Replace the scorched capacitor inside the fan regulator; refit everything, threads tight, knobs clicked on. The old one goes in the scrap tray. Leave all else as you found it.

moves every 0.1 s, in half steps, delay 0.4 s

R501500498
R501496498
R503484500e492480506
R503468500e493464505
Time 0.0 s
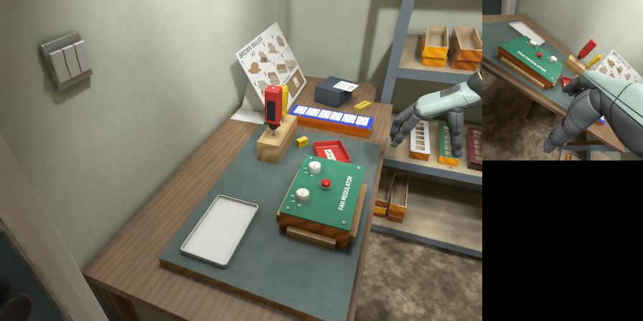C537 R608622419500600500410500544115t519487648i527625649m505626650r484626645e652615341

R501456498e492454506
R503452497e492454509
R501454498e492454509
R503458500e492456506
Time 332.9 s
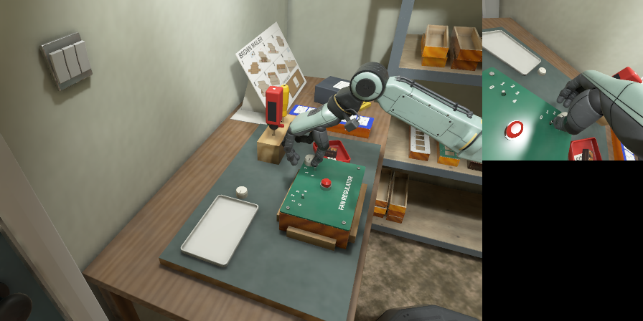C537 R536635428500600500410500543032t518531648i531582650m509582650r487549580e637600378

hold
Rt506498501
Rt507498501
R501522496
R501524496
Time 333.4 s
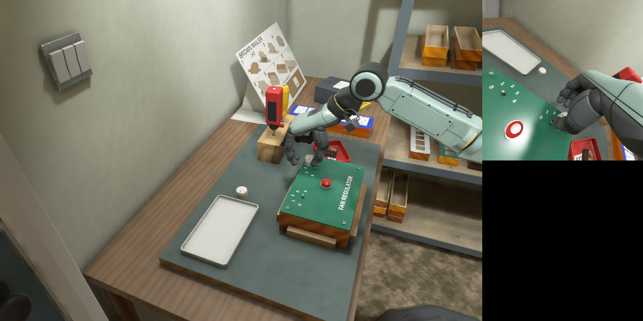C537 R536635428500600500410500543032t518530649i531582650m509582650r487549580e637600378

R501526496
Rt508498501
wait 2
R501504496t508493501i500504500m500504500
R503482497t508492501i500505500m500505500
R505464507t507490501
R512454520t503494501
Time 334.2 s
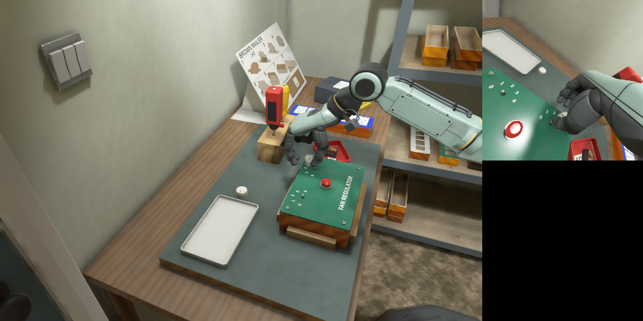C537 R536635428500600500410500543032t519530648i531582650m509582650r487549580e637600378

R519462530t495501500
R520476532t494503499
R510488522t495504499
hold
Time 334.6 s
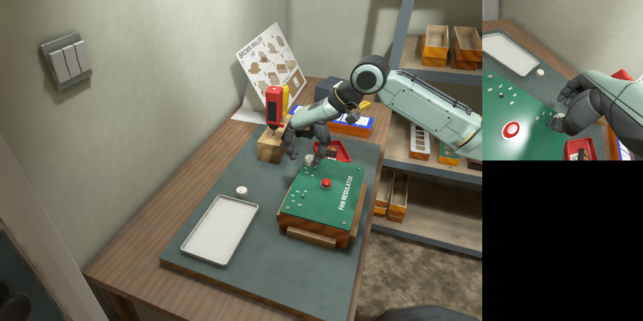C537 R536630430500600500410500543045t526523649i531586650m509587650r487549580e636600379

R500500500t499501500
hold
hold
hold
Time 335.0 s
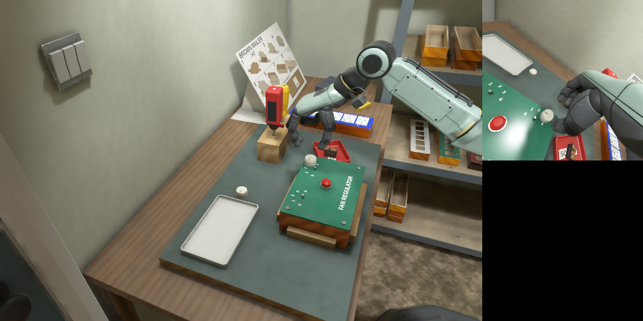C537 R540625435499600500410500543043t520525649i531586650m509587650r487549580e635599381

hold
hold
R503522484500504500500t500501500i500499500m500499500
R506542471498508499500
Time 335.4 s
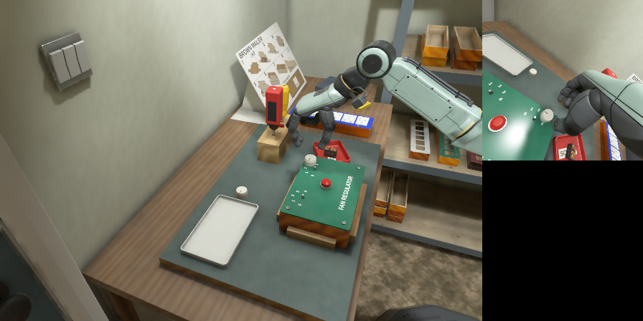C537 R540625435500600500410500543042t520526649i531586650m509587650r487549580e635599381

R505548478
R502540491
R501524498
hold
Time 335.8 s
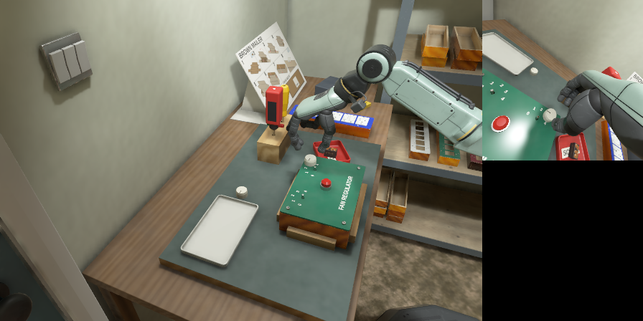C537 R540629433500600500411500545041t520526649i531586650m509587650r487549580e637599380

hold
R500498500
Rt500502500i500498500m500499500
Rt500505500i500495500m500495500
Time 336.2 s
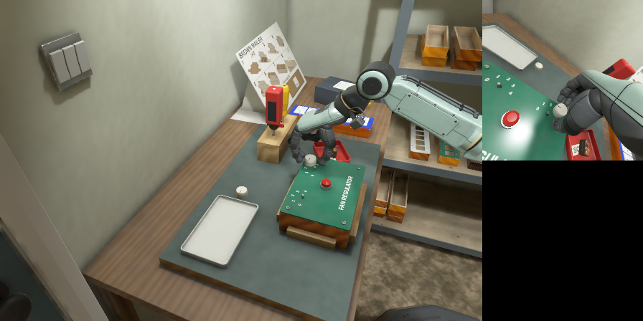C537 R541636431500600499411500546040t520527649i531586650m509586650r487549580e640600377

Ri500495500
Rt499505500i500495500m500495500
Rt499504500i500495500m500495500
Rt500504500i500495500m500495500
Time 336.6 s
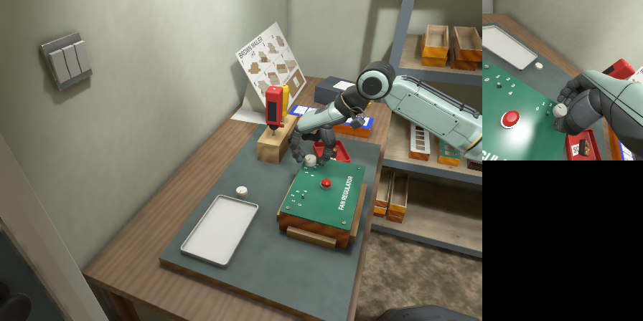C537 R541636431500600500411500546039t520527649i531584650m508585650r487549580e640600377

Rt500499500i500494500m500495500
Rt500504499i499498499m500499499
Rt501513497i499496498m499497498r500500497
Rt502521494i499494497m499494497r500500496
